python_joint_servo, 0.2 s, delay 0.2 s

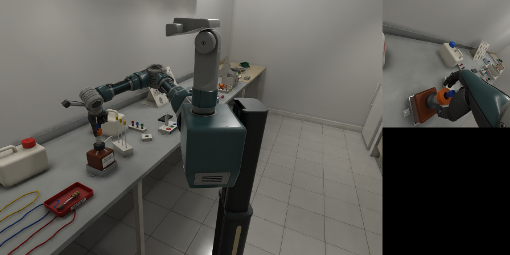R joints 118 67 -122 111 66 -102 123, 481 -388 223, 0 -1 -100, 12 -99 1, 56, tips 15 12 124, 23 82 125, 7 84 125, -10 41 60, -22 40 54. Torso joints 708. Base. Camera 179 655 745, -13 -89 -43, -99 11 5
arm.servo_j([2.053, 1.167, -2.124, 1.936, 1.161, -1.776, 2.140])
arm.gripper.move(0.056)
arm.move_thumb(0.015, 0.012, 0.124)
arm.move_index(0.023, 0.082, 0.125)
arm.move_middle(0.007, 0.084, 0.125)
arm.move_ring(-0.010, 0.041, 0.060)
arm.move_little(-0.022, 0.040, 0.054)
torso.move(0.708)
base.move(0.000, 0.000, 0.000)

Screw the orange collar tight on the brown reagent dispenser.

arm.servo_j([2.087, 1.477, -2.079, 2.096, 0.995, -1.331, 1.262])
arm.gripper.move(0.058)
arm.move_thumb(0.015, 0.010, 0.124)
arm.move_index(0.023, 0.083, 0.125)
arm.move_middle(0.007, 0.083, 0.125)
arm.move_ring(-0.010, 0.040, 0.065)
arm.move_little(-0.022, 0.040, 0.058)
